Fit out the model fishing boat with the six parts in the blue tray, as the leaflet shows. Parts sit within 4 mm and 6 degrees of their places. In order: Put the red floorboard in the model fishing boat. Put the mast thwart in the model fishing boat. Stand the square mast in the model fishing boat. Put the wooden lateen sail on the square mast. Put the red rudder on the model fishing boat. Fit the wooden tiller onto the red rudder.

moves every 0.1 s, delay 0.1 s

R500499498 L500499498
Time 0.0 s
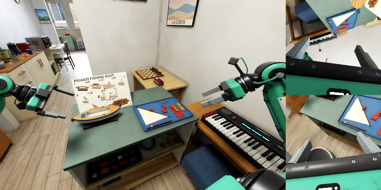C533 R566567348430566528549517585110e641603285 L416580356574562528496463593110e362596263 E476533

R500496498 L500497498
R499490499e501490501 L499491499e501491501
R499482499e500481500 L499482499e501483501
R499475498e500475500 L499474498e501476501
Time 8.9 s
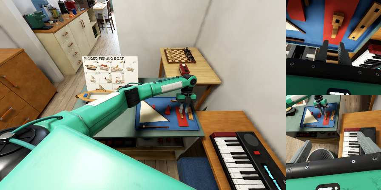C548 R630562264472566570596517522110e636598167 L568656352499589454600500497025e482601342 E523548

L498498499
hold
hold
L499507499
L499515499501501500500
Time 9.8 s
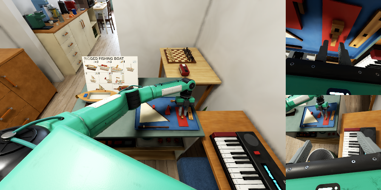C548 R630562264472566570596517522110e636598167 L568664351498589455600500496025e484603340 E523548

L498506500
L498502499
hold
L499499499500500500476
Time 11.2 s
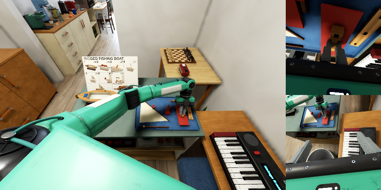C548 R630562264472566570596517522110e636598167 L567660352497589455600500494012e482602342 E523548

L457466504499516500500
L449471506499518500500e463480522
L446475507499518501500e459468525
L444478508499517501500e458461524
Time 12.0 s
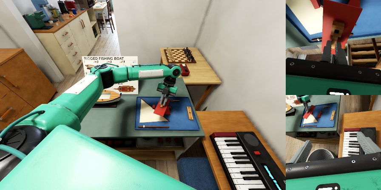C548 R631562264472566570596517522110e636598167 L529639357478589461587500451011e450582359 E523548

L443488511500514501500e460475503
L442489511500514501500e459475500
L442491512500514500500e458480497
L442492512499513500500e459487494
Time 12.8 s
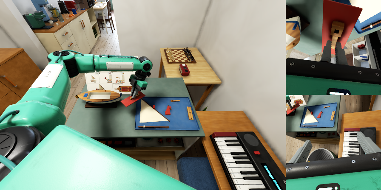C548 R631562264472566570596517522110e636598167 L479632369464589473559500419011e410562356 E523548

L444500514500514500500
L444502515500515501500
L443503515500516501500
L445505516500517500500e468494481
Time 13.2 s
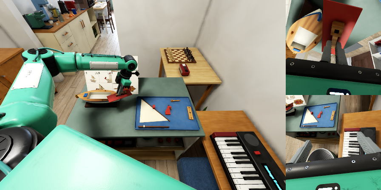C548 R631562264472566570596517522110e637598167 L459631375459589480543499410011e398560351 E523548

L446507517500518500500
L451510516501518500500
L456512514501518501500
L465512512500516501500
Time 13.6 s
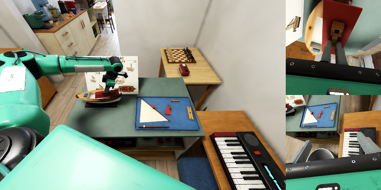C548 R631562264472566570596517522110e637598167 L437635383456589491519499402011e384559343 E523548

L474512510500513500500
L483512506500509500500
L490511503501505500500
L495506501501502500500
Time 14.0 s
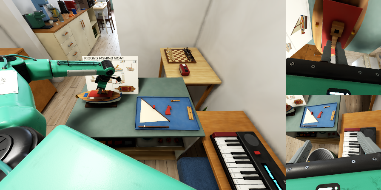C548 R631562264472566570596517522110e637598167 L425640388454589499500499400011e378560338 E523548

hold
L500499499
hold
hold
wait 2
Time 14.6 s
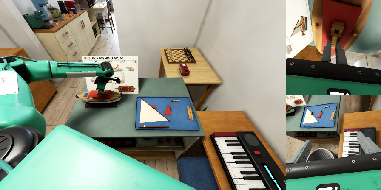C548 R631562264472566570596517522110e637598167 L424642388454589501498500400011e378560338 E523548

L501499499
hold
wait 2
L499500499500500499500
L497500499500500498500
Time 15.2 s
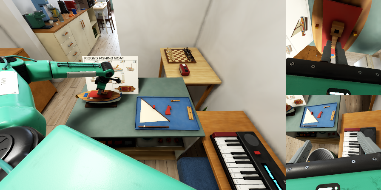C548 R631562264472566570596517522110e637598167 L424642388454589501498500400011e378560338 E523548

L495500499500500498500
L494500499500500498500
L495500499500500497500
L495500499500501497500
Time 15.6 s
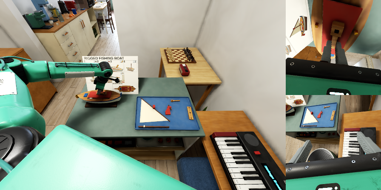C548 R631562264472566570596517522110e637598167 L423642388457590501498500400011e376560336 E523548

L495501499501501498500
L496502499501500498500
L498504499
L499504499
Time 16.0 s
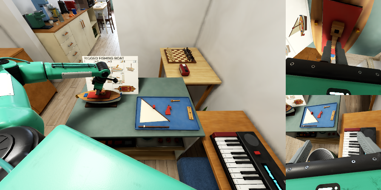C548 R631562264472566570596517522110e637598167 L421643388460592502497501400011e374560334 E523548

L499505499
L499505499
L500505499
L500504499
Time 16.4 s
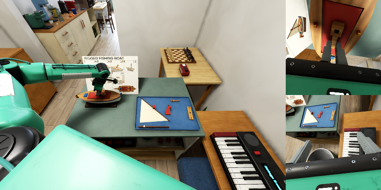C548 R631562264472566570596517522110e637598167 L421646388460592501497500400011e374561334 E523548

L500504499
L500504499
L500505499
L499505500e503499503
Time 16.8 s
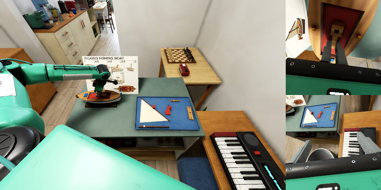C548 R631562264472566570596517522110e637598167 L421648388460592501497500400011e374562335 E523548

L499504500e503498503
L499504500
L499505499
L500505499
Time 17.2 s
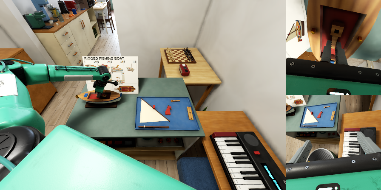C548 R631562264472566570596517522110e636598167 L421651388460592502497501400011e375562336 E523548

L500504499
hold
L500499500
hold
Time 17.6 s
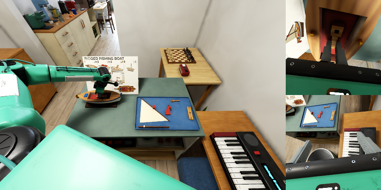C548 R631562264472566570596517522110e636598167 L421652388460592502497501400011e376562336 E523548

hold
L499500499
hold
hold
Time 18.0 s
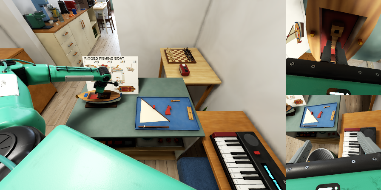C548 R631562264472566570596517522110e637598167 L421652388460592502497500400011e376562336 E523548

L499500499500500500510
hold
hold
hold
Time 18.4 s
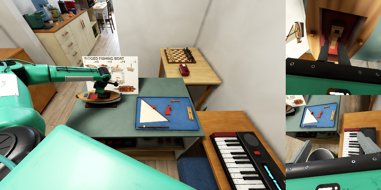C548 R631562264472566570596517522110e637598167 L421652388460592502497501400021e376562336 E523548

L500498499
L500491499
L500483499
L500477499
L502473500
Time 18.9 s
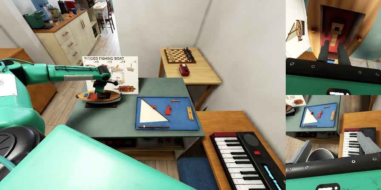C548 R631562264472566570596517522110e636598167 L421649388460592502497501400021e375562335 E523548

L508473500500503500500
L516475501500507501500
L529478501500512502500
L541480501501517502500e520494519
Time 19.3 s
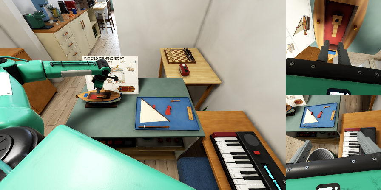C548 R631562264472566570596517522110e637598167 L424638389460592504493501400021e374559335 E523548

L548484500501518503500e526494523
L551488498501518503500e532495526
L553491497500517502500
L554493496500517502512
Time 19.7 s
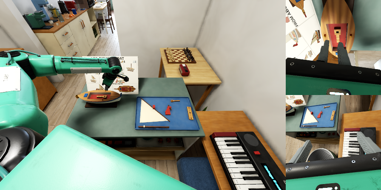C548 R631562264472566570596517522110e636598167 L443631388459590515468501405021e384557343 E523548

L555494495501516501500
L555496494501515501500
L554497493501514501500e542499521
L554499492501513501500e546498520
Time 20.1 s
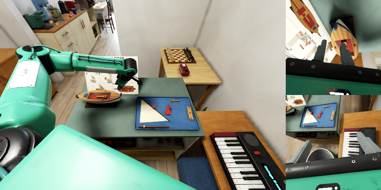C548 R631562264472566570596517522110e636598167 L466629386461589525447501415033e400557353 E523548

L555500491501513501500
L554501490501513501500
L554502490501513501500
L554504489501513501500
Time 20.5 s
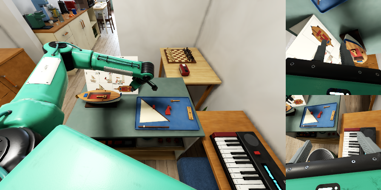C548 R631562264472566570596517522110e636598167 L492629382466587534430500429033e424557361 E523548

L553505488502513501500e549502508
L552505487502513500500
L553505487501513500500
L552507486501512500500
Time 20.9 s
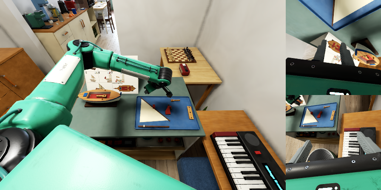C548 R631561264472566570596517522110e637597167 L512630377471586541419500441033e439556362 E523548

L552509485502513501500
L552510484502513501500e549506494
L551511483501514500500e548505492
L551512483502514500500
